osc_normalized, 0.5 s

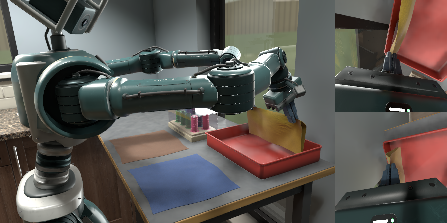R 659 -235 141, 46 1 -89, -89 -1 -46, 2. L 656 -48 143, 47 2 -88, -88 -1 -47, 2. Base. Camera 10 -812 406, 36 89 -27, 92 -39 -6

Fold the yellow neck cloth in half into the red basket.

[0.031, -0.001, -0.038, -0.006, -0.006, 0.004, 1.00, 0.031, 0.001, -0.040, -0.001, -0.011, 0.001, 1.00, 0.000, 0.000, 0.000]
